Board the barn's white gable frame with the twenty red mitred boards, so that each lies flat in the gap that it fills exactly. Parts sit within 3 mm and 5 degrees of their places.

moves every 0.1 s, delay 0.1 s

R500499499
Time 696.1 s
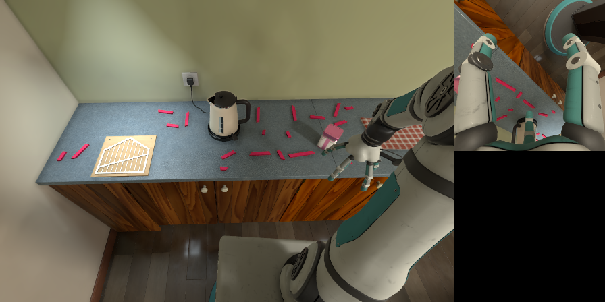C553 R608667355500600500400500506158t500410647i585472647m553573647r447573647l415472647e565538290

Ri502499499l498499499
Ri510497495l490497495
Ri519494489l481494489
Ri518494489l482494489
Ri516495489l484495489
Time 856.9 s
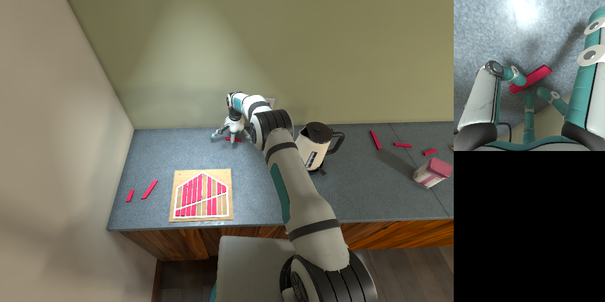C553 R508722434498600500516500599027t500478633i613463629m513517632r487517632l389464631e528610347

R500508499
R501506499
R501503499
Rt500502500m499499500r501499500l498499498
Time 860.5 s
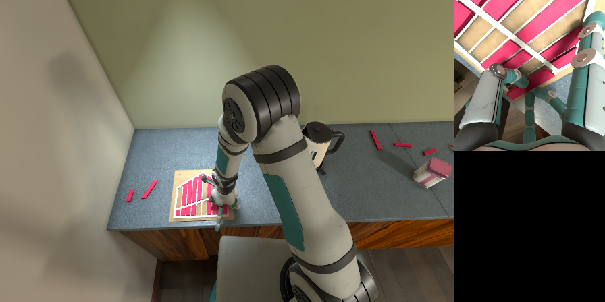C553 R497721343500600502600500504017t500483633i609465633m509514633r491514633l391465633e512560317

R501503500
R501504499
R501504499t500501499l500499500
R501503499t500501500m501500500r500499500l500499500
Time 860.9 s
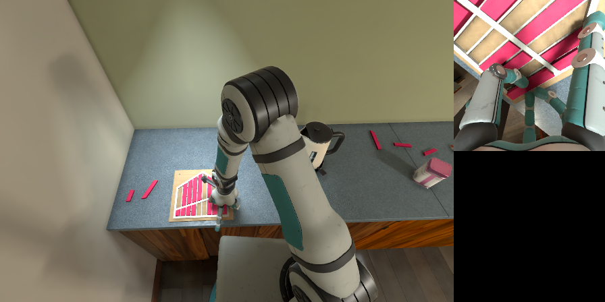C553 R497723343500600502600500505017t500483633i609465633m509514633r491514633l391465633e511562319

R501502499t500499500r500501500l500501500
Rm501501500r499501500l500501500
Rt500498500r499502500
Rt500497500i501500499m501503500r498502500l497499498
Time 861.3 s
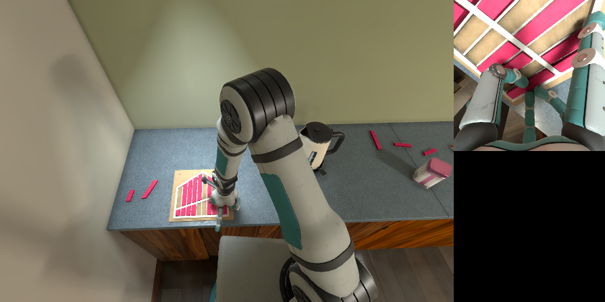C553 R497724343500600502600500505018t500483633i609465633m510514633r491514633l393466635e511563319

Rt500496500i502499498m502503500r497503500l496498496
Ri503499497m502503500l496498496
Rl496498496
R499495500m501501500
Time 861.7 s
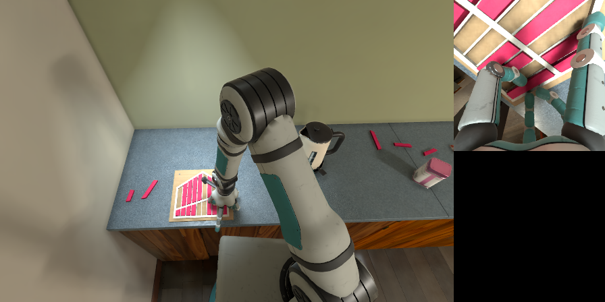C553 R497724343500600502600500505026t500479633i609465633m512517633r488517633l390464632e511563319

R495487500i504499496
R483481502501491500500
R467480506501476500500
R456484509500466500500i502499498
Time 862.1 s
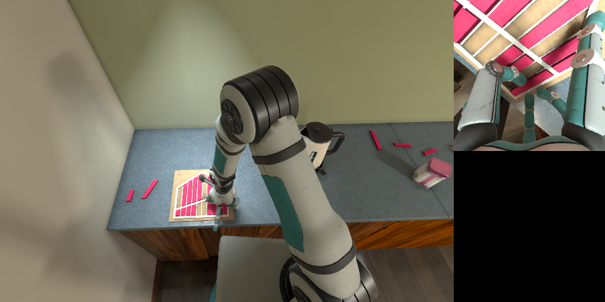C553 R491718344500600503599500515027t500478633i609465632m512518633r488517633l388463630e509559314

R454490510499462500500
R457495509499461500500
R460497508500460500500i504499496
R462498507500460500500
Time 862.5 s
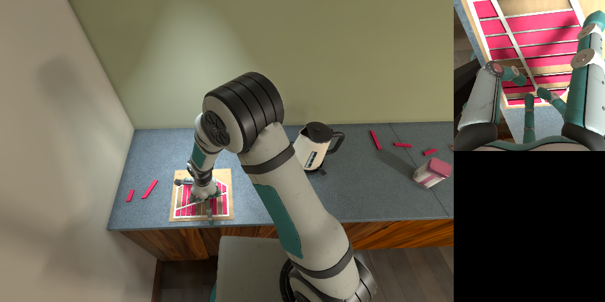C553 R472715348499600501575500566027t500478633i609464633m512518633r488517633l388463629e502562312

R463498507500460500500
R464499507500461500500
R464499507500461500500
R464499507500460500500
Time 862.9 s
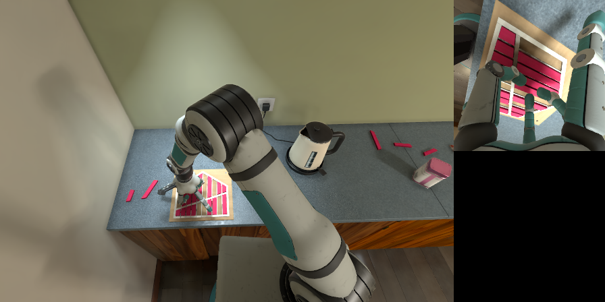C553 R455715352499600501525500597027t500478633i610465632m512518633r488517633l388463629e496568311

R464499507500460500500
R464499507500460500500
R463499507500460500500
R461499508500460500500
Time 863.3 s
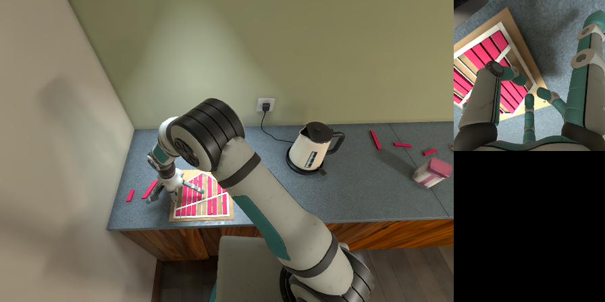C553 R439715355500600500466500594027t500478633i610465632m512518633r488517633l388463629e489575311

R458500508500461500500
R456504508500461500500
R454509509501462501500
R462514508501470501500
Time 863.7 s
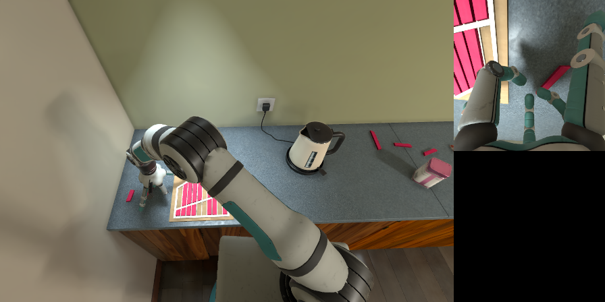C553 R420716359501600500419501559027t500478633i610465632m512518633r488517633l388463629e481590312

R477516504500483501500
R491512501500493501500
R498504500
hold
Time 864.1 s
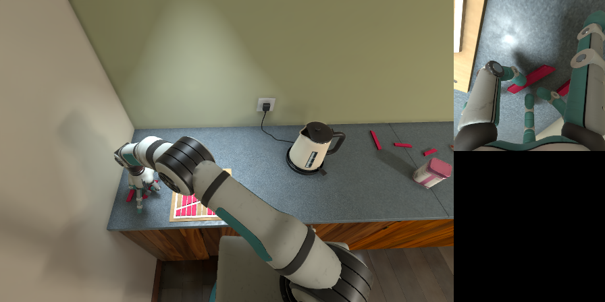C553 R411722361500600500408500538027t500478633i610465632m512518633r488517633l388463629e478599312

hold
hold
R501503499
R501507499
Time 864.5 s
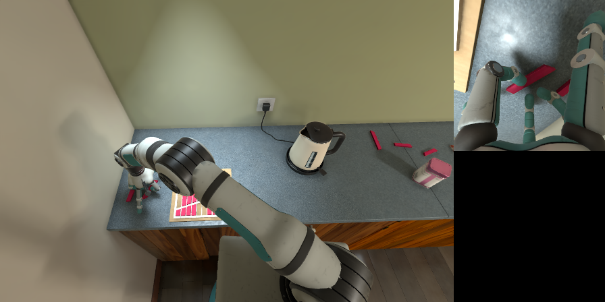C553 R411723361500600500408500539027t500478633i610465632m512518633r488517633l388463629e478599312

R501508499
R501506499
R501503499
R501501499t500502500m499498500r501498500
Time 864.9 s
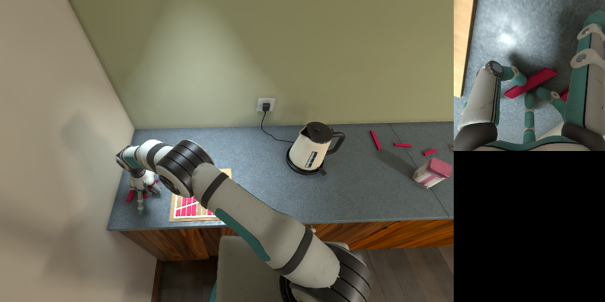C553 R411726361500600500408500539027t500478633i610465632m512518633r488517633l388463629e478602313

Rt500505500m497496500r503496500
R502499500t500505500m497496500r503496500
Rt500505500m497496500r503496500
Rt500505500m497496500r503496500
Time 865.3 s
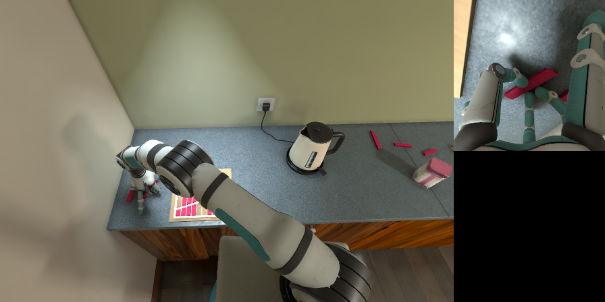C553 R411726362500600500408500539017t500483633i610465632m510514633r490514633l388463629e478602313

Rt500500499m499498500r500499500
Rt500501498i502499498m500499498r501498498l501501501
R501499498i501499499l503501503
R504492498500501500500i501500499l504501504
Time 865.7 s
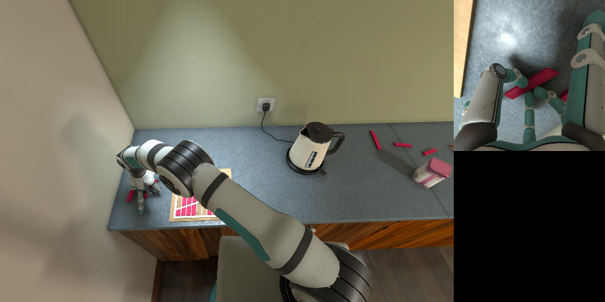C553 R411726361500600500408500539017t500483633i609464633m509513632r491513633l388464630e478602313

R507484497500504500500i501500499m500499500r500499499l504501503
R512482496501516500500l501500501
R517485494500530500500
R519489494500537500500i501499499l501501501
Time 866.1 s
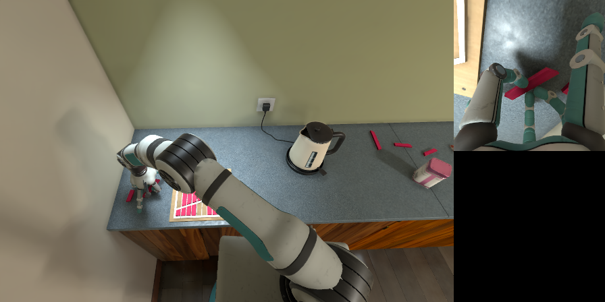C553 R416720360500600500420500559017t500483633i608465634m509513633r491513633l391464632e480593312

R519492494500539500500l500501500
R518494493500539500500
R517495494500540500500l501500500
R516496494500540500500
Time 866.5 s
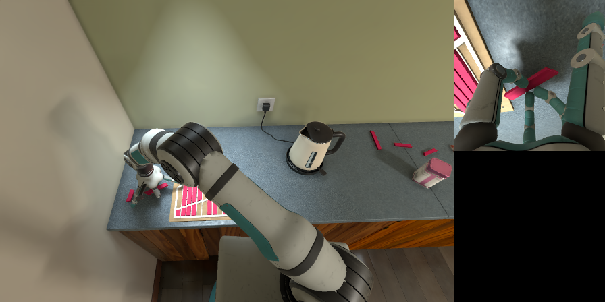C553 R423718358500600501466499594017t500483633i608464633m509513633r491513633l392465633e483585311

R516497494499540500500
R516497495500540500500
R517498495500540500500
R516498494500539500500
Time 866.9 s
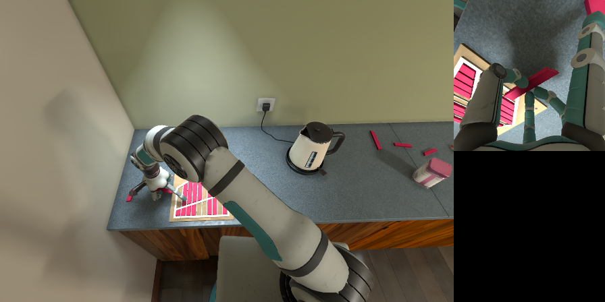C553 R430717356500600500526500597017t500483633i609464633m509513633r491513633l393465634e485581311

R516498494500539500500
R517498494500540500500
R517499494500540500500
R518499494500540500500
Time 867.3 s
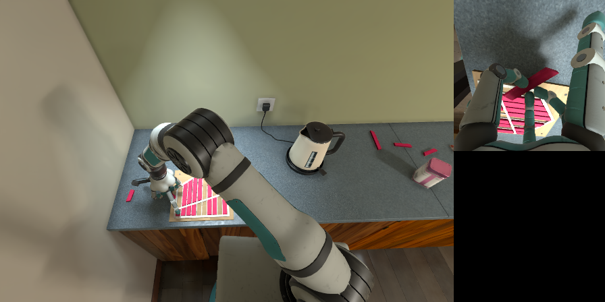C553 R437717354500600500576500566017t500483633i609464633m509513633r491513633l393465634e488577311

R519500494500539500500
R520502493500538500500
R519504494500535500500
R516507494500524500500
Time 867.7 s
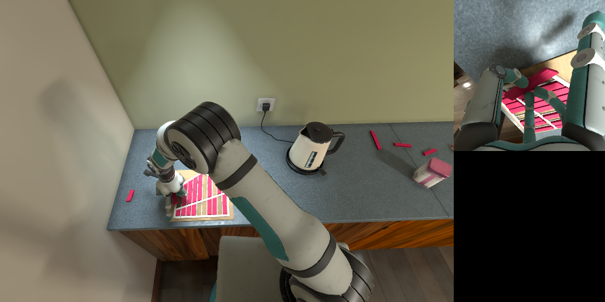C553 R445718351500600500599500515017t500483633i609464633m509513633r491513633l393465634e490573311

R511509496500512500500
R506506497
hold
R501499499500500500500
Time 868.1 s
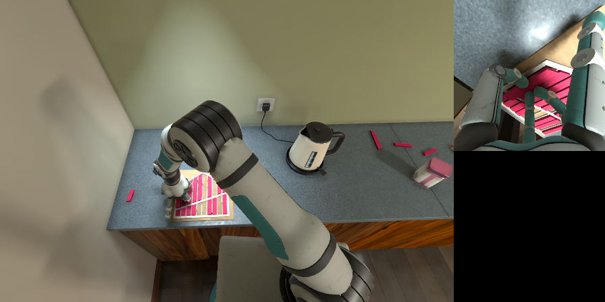C553 R447721351500600500600500504017t500483633i609464633m509513633r491513633l393465634e491574312

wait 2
R501501499
R501502500500501500500
R501503500
R501503499
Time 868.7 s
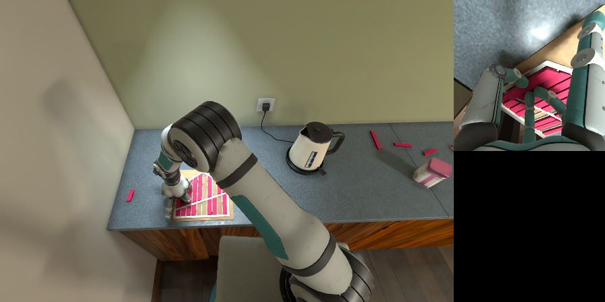C553 R447722351500600500600500503017t500483633i609464633m509513633r491513633l393465634e490575313

R501503499t500501500
R501502499t500499500m500501500r500501500
Rm501501500r499501500
Rt500498500
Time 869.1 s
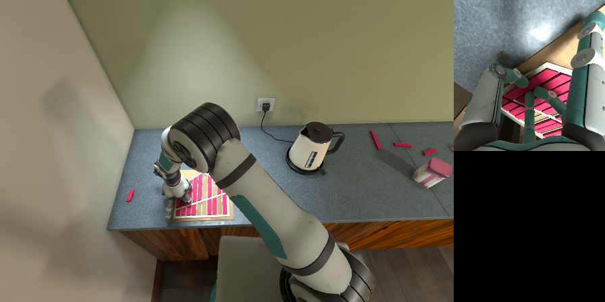C553 R447724351500600500600500503017t500483633i609464633m509513633r491514633l393465634e490576313

Rt500498500m501502500r499502500
Rt500496500m502503500r498503500
Rm503504500r498503500l499500499
Ri502499498m502503500r498502500l497499498
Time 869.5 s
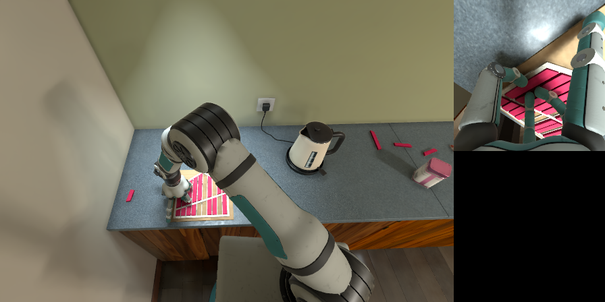C553 R447724351500600500600500503023t500480633i609464633m511516633r489516633l393465634e490576313

R500494500i503499497l496499497
R497489502i504499497m501500500l496499497
R486485509501501500500l497499498
R473483518501503500500
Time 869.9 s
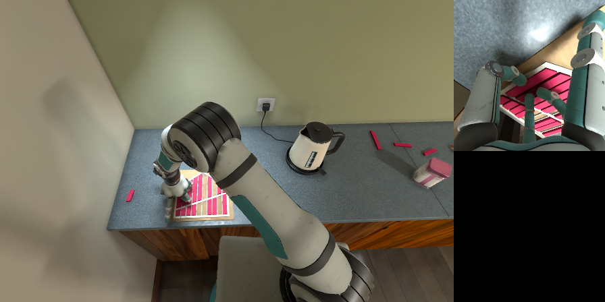C553 R446721352500600500600500503027t500478633i610464632m512518633r488517633l389464631e490575312

R461487526502505499500i502500498
R452492531504507499500
R451496531505508499500
R455498529505508499500
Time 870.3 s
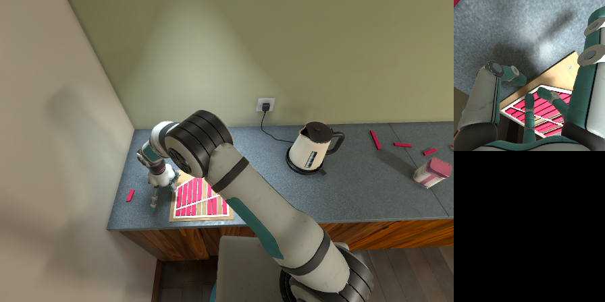C553 R428717364502600504600499494027t500478633i612464629m513517633r488517633l387463629e484587314

R460499526504507499500
R467501522503505499500
R474503519502503500500
R478505515501502501500
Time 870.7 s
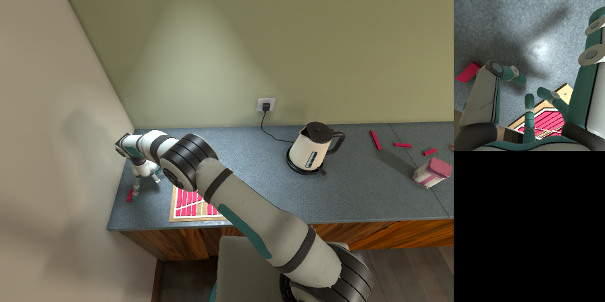C553 R412717375505600508599496485027t500478633i613464629m513517633r488517633l387463629e479607315

R484507510501502501500
R491508505
R497504502
hold
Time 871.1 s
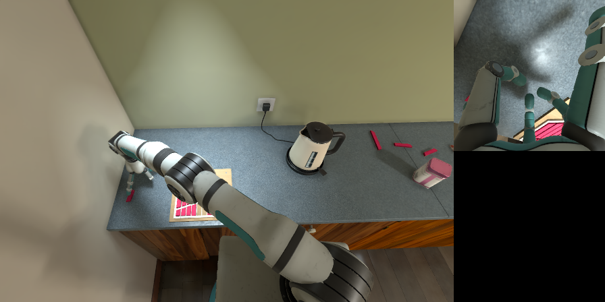C553 R406721379505600508598497483027t500478633i613464629m513517633r488517633l388463629e478620315

hold
hold
hold
hold
R502498498
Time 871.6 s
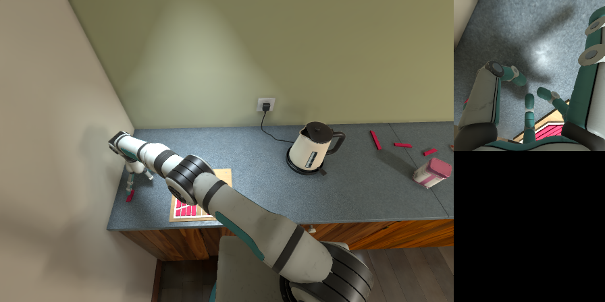C553 R405721380504600509598497483027t500478633i613464629m513517633r488517633l388463629e478620316

hold
hold
hold
R502504499
R503509499
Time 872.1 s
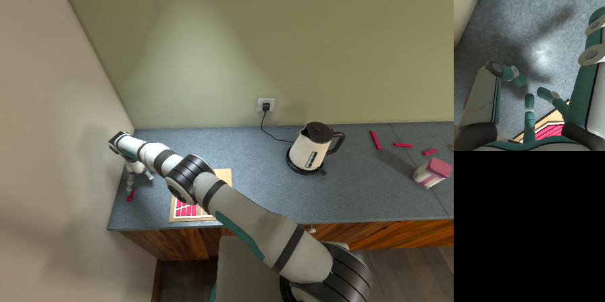C553 R405721380504600509598497483027t500478633i613464629m513517633r488517633l387463629e478621316

R503509499
R503506499
R508503499l499500499
R515501499
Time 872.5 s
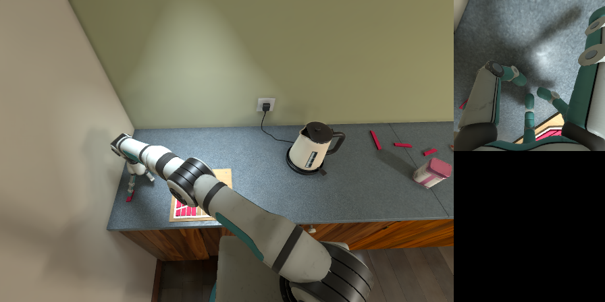C553 R406725380504600508598497483027t500478633i613464629m513517633r488517633l386463628e478622316

R520499499
R523499499l503501503
R521499499
R517498499l504502504
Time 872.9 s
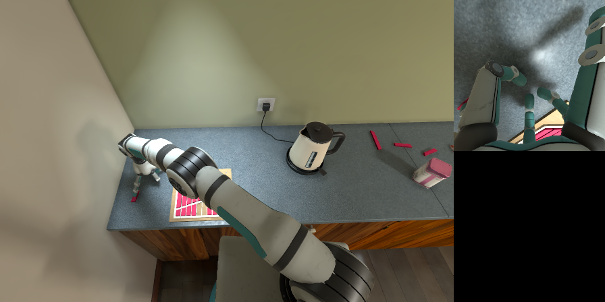C553 R414725380504600508598498482027t500478633i613464629m513517633r488517633l385462626e480610318

R511497499l504502504
R505495499l504502504
R501493499l504501503
R500491499l503501503
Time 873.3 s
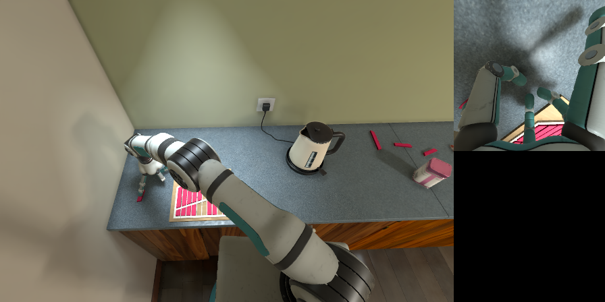C553 R418724380504600508598497483027t500478633i613464629m513517633r488517633l388464629e481606318

R501493499l499500500
R501496499l498499498
hold
Rl498499498
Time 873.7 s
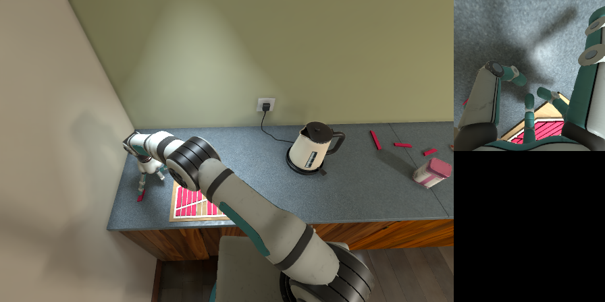C553 R417722380504600509598497483027t500478633i613464629m513517633r488517633l389464631e481605318

R501498498l498499498
R499493494
R495487487l498500498
R487487472497498501500l499500499
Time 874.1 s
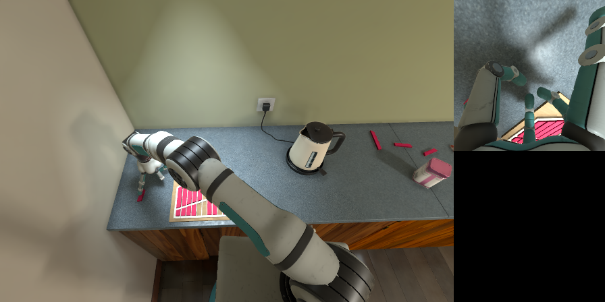C553 R417721378504600508598497483027t500478633i613464629m513517633r488517633l388463630e481603316

R479491457494496502500
R475498450493496503500
R476504452493496503500
R484510466496497502500
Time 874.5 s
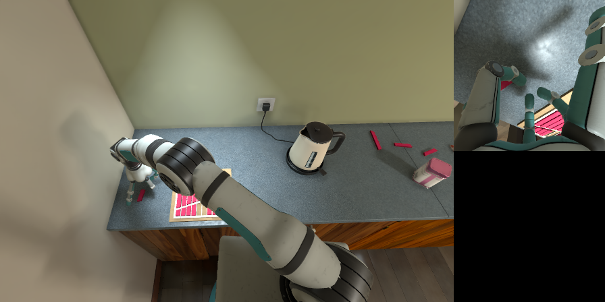C553 R407718361501600501599499488027t500478633i613464629m513517633r488517633l388464629e476600310

R492512481
R498507492
R500501498
hold
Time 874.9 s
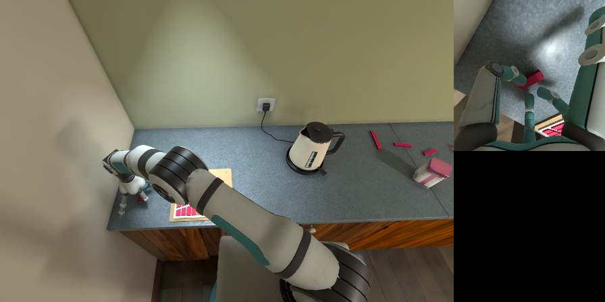C553 R403722354500600499599500490027t500478633i613464629m513517633r488517633l388464629e475602308

hold
R503503499
R504506500
R504507500499501500500
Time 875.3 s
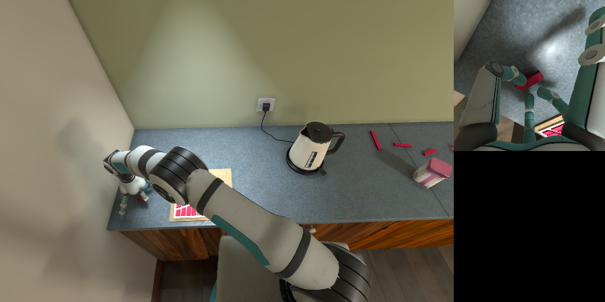C553 R404724354500600498599500490027t500478633i613464629m513517633r488517633l388464629e475603309

R502506499
R501504499500500500500
Rt500502500m499498500r501498500
R501499499t500505500m497496500r503496500
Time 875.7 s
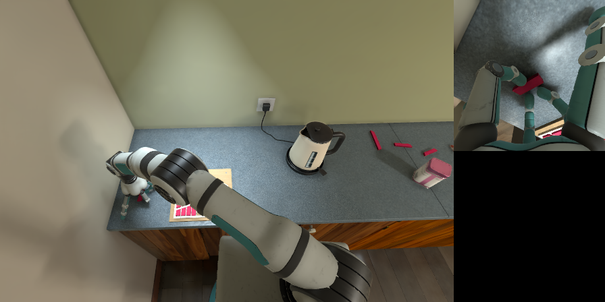C553 R404726354500600498599500489026t500479633i613464629m513517633r488517633l388464629e475605309

Rt500505500m497496500r503496500
Rt500505500m497496500r503496500
Rt500505500m497496500r503496500
Rt500500499m498498500r500499500
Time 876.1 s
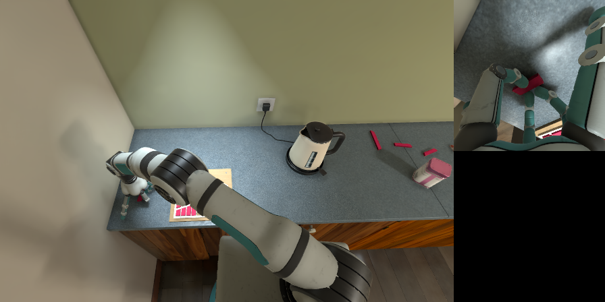C553 R404726354500600498599500489017t500484633i613464629m510514634r491514634l388464629e475605309

Rt500501498i498500502m499499498r500498498l501500501
R502499499i497501503l503501503
R504491499i496501504m501499498l504501504
R508483498500496500500r500499499l503501503
